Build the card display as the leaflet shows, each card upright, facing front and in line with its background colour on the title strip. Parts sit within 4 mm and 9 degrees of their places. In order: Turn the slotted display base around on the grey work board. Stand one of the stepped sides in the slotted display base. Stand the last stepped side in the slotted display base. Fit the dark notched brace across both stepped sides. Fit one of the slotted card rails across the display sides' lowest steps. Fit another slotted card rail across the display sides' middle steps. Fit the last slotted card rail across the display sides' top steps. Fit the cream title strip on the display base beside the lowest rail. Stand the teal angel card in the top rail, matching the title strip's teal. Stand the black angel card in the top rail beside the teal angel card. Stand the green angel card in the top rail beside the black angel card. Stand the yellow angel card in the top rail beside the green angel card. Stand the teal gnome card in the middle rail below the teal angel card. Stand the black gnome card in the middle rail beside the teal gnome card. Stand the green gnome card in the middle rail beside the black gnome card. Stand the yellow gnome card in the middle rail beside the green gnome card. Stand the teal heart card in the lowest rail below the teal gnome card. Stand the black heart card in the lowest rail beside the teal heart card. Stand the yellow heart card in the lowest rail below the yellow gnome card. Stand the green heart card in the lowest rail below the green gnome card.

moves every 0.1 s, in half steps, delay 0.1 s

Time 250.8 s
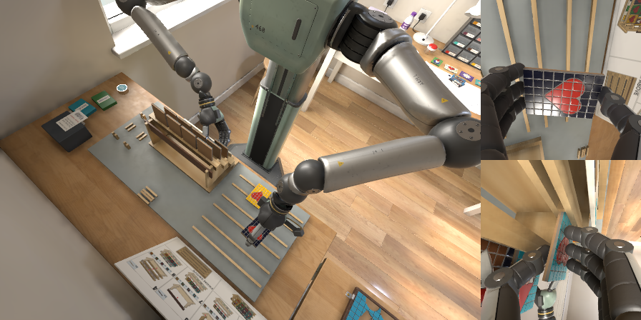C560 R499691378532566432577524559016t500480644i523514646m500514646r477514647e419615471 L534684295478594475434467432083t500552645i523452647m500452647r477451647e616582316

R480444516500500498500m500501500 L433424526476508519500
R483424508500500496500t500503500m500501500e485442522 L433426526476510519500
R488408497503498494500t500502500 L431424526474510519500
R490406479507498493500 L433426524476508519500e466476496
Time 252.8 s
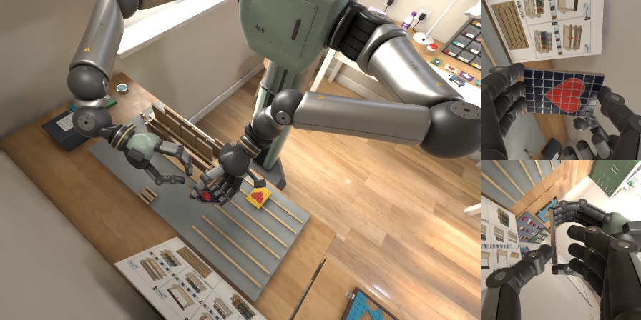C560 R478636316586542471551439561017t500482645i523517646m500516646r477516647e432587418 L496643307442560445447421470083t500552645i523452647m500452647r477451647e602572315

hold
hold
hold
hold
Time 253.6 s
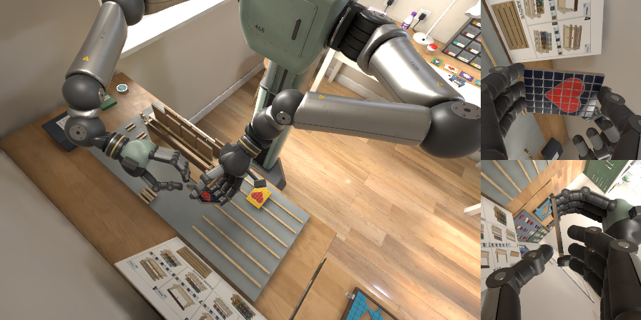C560 R478636313587540472549436560017t500482645i523517646m500516646r477516647e436588414 L496643307442560445447421470083t500552645i523452647m500452647r477451647e602572315

R544524489t500508497i500497499m500496499r500496499
R537520490498498500500t500501500i500498500m500499500r500499500
R525512495t500505498i500497499m500498499r500497499
R514506500t500498501i500500501m500500501r500499500
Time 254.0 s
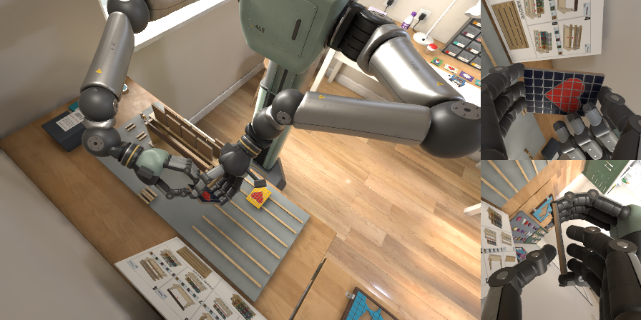C560 R486640310588539473548437562011t500486644i523515646m500514646r477514646e439592411 L496643307442560445447421470083t500552645i523452647m500452647r477451647e602572315

R506502503t500502501i500497500m500497500r500496500
Ri500496501m500497501
Rt500503501i500495500m500495500r500496500
Rt500504500i500495500m500495500r500496500
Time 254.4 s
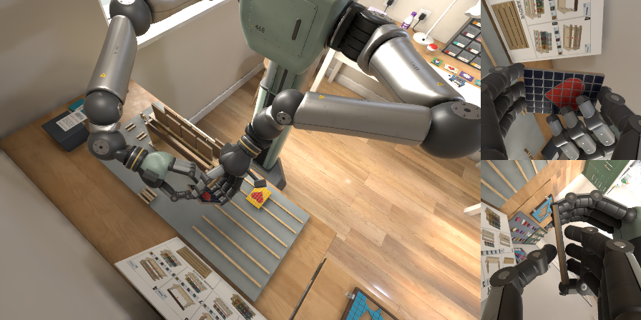C560 R488642310588539473547437562008t500487645i523513647m500512646r477511646e440592410 L496643307442560445447421470083t500552645i523452647m500452647r477451647e602572315

Rt500505500i500494500m500495500r500501500 Lt500475498i500514499m500513499r500513499
Rt500503498i500498499m500498499r500498499 L499498506t500491500i500505500m500505500r500504500
R499498506t500513494i500493497m500493497r500493497 L497498508t500501500i500499500m500499500r500499500
R499498508t500522487i500488494m500488494r500487494
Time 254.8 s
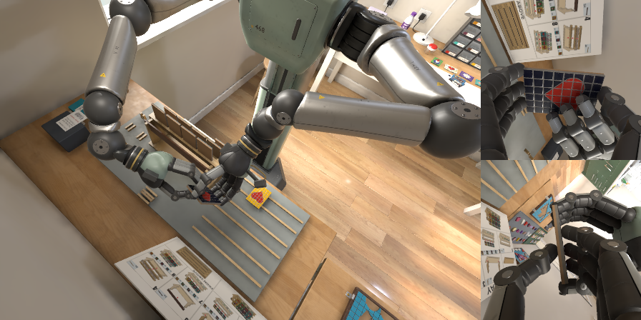C560 R488642310588539473547437562004t500488645i523509647m500510647r477511647e440592410 L496643307442560445447421470084t500552645i523451647m500451647r477451647e602572315

R499498506t500526484i500486493m500486493r500485493 Lt500501500i500499500m500499500r500499500
Rt500525485r500486494 Li500499500m500499500r500499500
Ri500486493m500486493 L502496504t500502500i500497500m500497500r500497500
R495500507m500486494 L507492507t500505500i500494500m500494500r500494500
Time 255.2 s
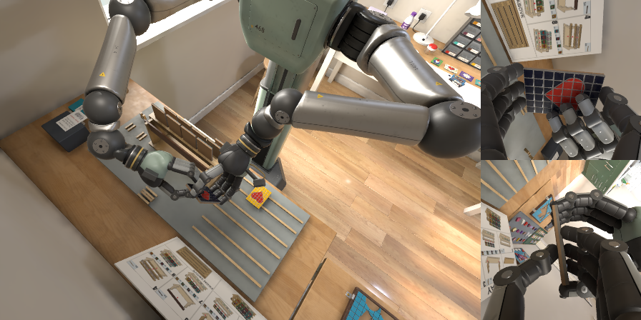C560 R488642310588539473547437562001t500490644i523509646m500509646r477509646e439592410 L495643308442560445447421470088t500555645i523450647m500450647r477449647e601572315

R490502515498500502500 L513486514i500495500m500495500r500495500
R488502537493500507500 L516484518t500502500i500497500m500497500r500498500
R489498561486498513500 L518488522502498498500
R492490588480498518500e432478585 L522508523507496495500t500499500e496492504
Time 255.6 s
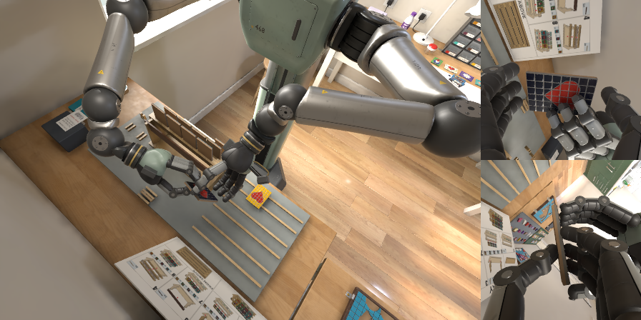C560 R486643313587541472549440563001t500490644i523508646m500509646r477509646e436592414 L498641310442560445447421470096t500559645i523445647m500445647r477445647e602571315

R498484604477498524500e432470603 L528532523513496489500e494496501
R501482611475496525500 L539558525520494484500
R505482613475496527500 L551574528524490481500
R505484611475496527500 L557582529527488479500
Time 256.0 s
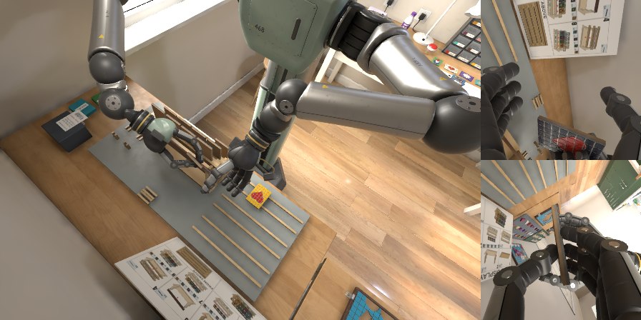C560 R485640334579550465557461572001t500490644i523508646m500509646r477509646e421587437 L504648314449569449442428461095t500558645i523445647m500445647r477445647e602570315

R505486611475494525500 L557582531529490477500
R506494609475494525500 L559584531529490477500
R506506605477496526500 L559584533529490477500e496524498
R504526601477496524500e499504599 L557582533529490477500
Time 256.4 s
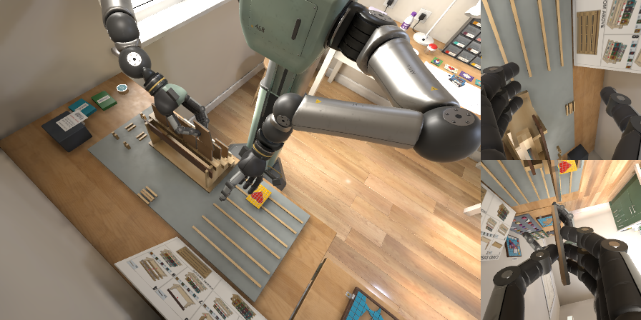C560 R485639357569558456560488579001t500490644i523508646m500509646r477509646e414583463 L517667321465586462436449443095t500558645i523445647m500445647r477445647e602576314

R505544595479496522500e504512591 L557582531527490479500
R504558587480496520500e506520585 L557584531527490479500
R505570581482496518500 L557584529529490479500
R504578569486498517500 L555580528529490479500
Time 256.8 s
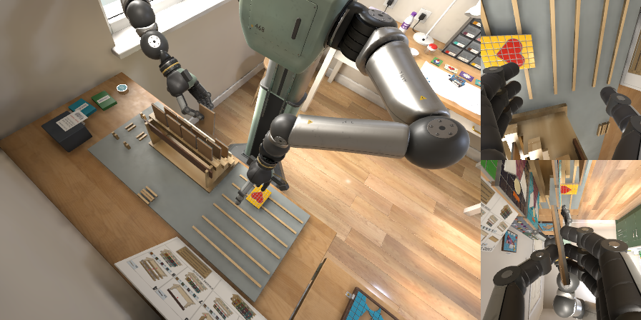C560 R486648378559561448559512580001t500490644i523508646m500509646r477509646e415586484 L530686328483596479435473429095t500558645i523445647m500445647r477445647e601582314

R504588557488498515500 L555576528527492479500
R503596543491498511500 L544560523520494484500
R503598530493500507500 L528542515515494490500
R501594522493500505500 L515522508
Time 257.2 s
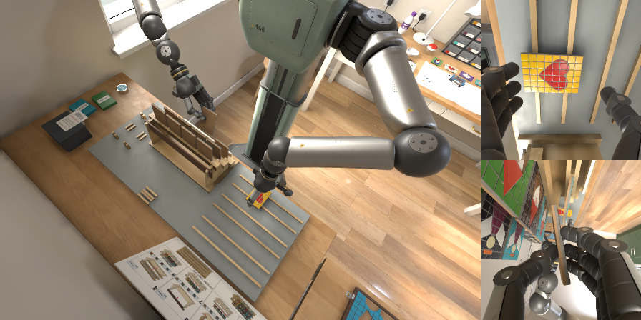C560 R486667390554562442556525579001t500490644i523508646m500509646r477509646e418593495 L541702334498600497437497422095t500558645i523445647m500445647r477445647e601591314

R500584514496500504500e498528480 L506506503502500498500
R501562506498500504500
R502536500
R502516498
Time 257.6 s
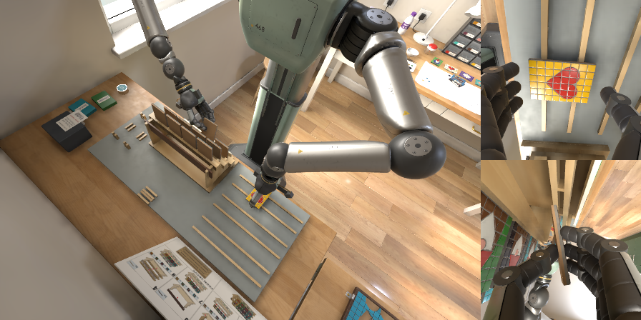C560 R486686393552561440555530578001t500490644i523508646m500509646r477509646e418600492 L543705335501600501438501422095t500558645i523445647m500445647r477445647e601593314

hold
hold
hold
R502498502
L502500502
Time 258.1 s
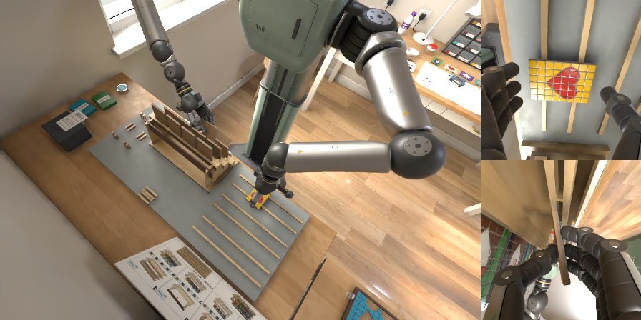C560 R486688393551562440555530578001t500490644i523508646m500509646r477509646e418601491 L543705335501600501438501422095t500558645i523445647m500445647r477445647e601593314

R506500499504500498500 L502506502
R510502497506500499500 L504514500
R508506497t500524487m500485493r500485493 L504524500500498500500
R506508501502498500500 L504530500
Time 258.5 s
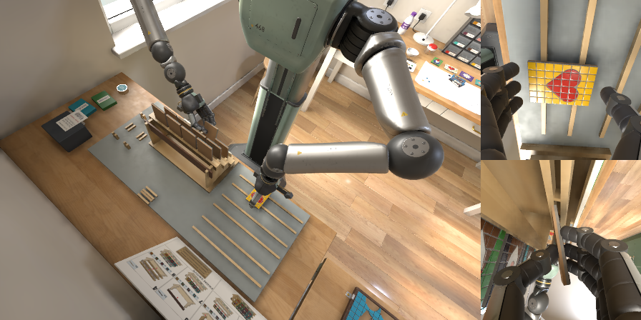C560 R487689392552563442555528579001t500490644i523508646m500509646r477509646e417601489 L543708335501600501438501421095t500558645i523445647m500445647r477445647e601594314

R503506508 L502524502
R501500510502498498500 L502514502t500498500i500502500m500502500r500501500
R500500504512498497500 L502506502t500495500i500505500m500505500r500505500
R499500492524498499500 L502504502t500495500
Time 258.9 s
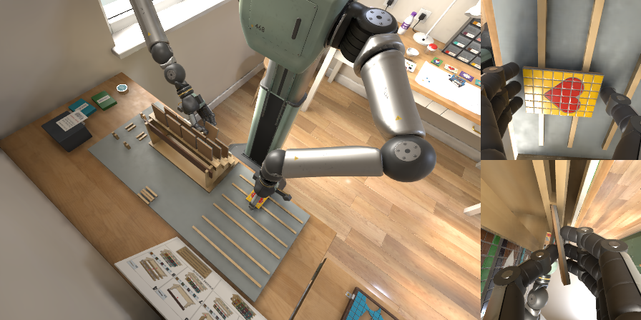C560 R487690393553564444554525580001t500490644i523508646m500509646r477509646e417602489 L543713335501600501439501421094t500557645i523445647m500445647r477445647e600597314

R501502488522504501500 Lt500496500i500505500m500505500r500505500
R501504488514510504500 Lt500497500i500505500m500505500r500505500
Lt500502500i500501500m500501500r500500499
R502498500502502500500 Lt500490501i500505500m500505500r500505500
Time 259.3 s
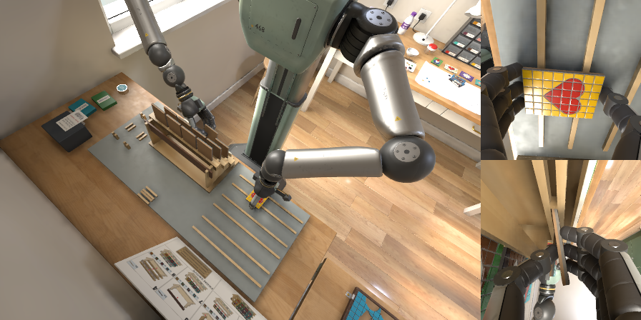C560 R487691391551571451557515581001t500490644i523508646m500509646r477509646e416601482 L543713335501600501439501421086t500554645i523450647m500450647r477450647e600597315

Lt500477499i500510500m500510500r500510500
Lt500467497i500515500m500515500r500516500
Lt500469497i500515500m500515500r500516500
R502498500 Lt500468496i500519499m500519499r500519499
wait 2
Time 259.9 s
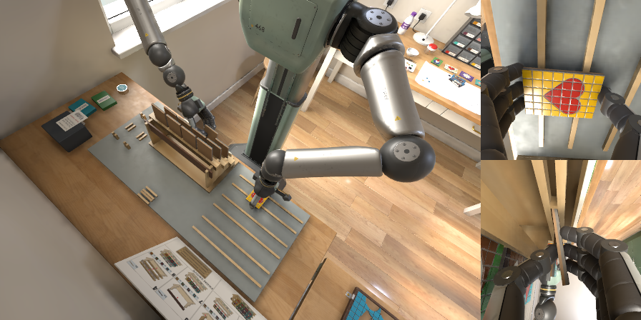C560 R487691391551571452557514581001t500490644i523508646m500509646r477509646e416601481 L543713335501600501439501421083t500552645i523451647m500451647r477451646e600597315

Li500518499m500518499
R502500498
hold
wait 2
R500504498496514502500t500513494i500493497m500492497r500492497 L498488500
